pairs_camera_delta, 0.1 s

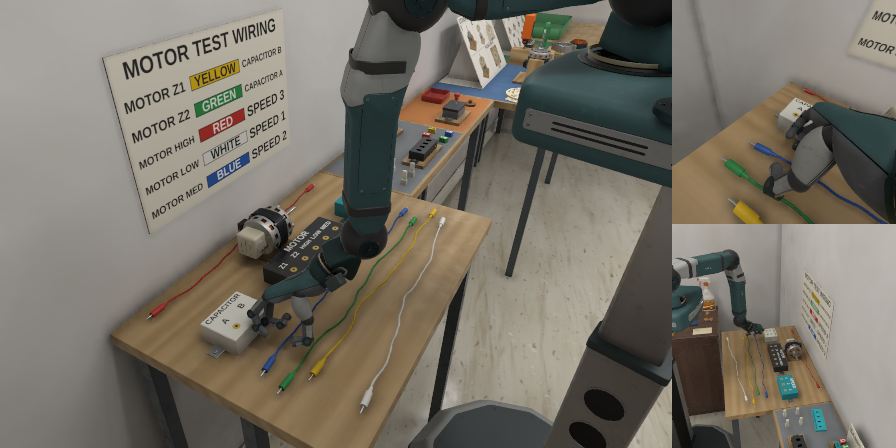R -98 201 809, -15 98 13, -93 -19 31, 28, tips 16 16 108, 16 75 108, 6 43 74. Camera 1492, 0 -83 -56

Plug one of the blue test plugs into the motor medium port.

position x=-4 y=-3 z=+11 rotation rx=+1.5 ry=-0.7 rz=-0.4 grip=-15 thumb thumb_x=+1 thumb_y=+13 thumb_z=-2 index index_x=+1 index_y=-9 index_z=-1 middle middle_x=+0 middle_y=+0 middle_z=-1
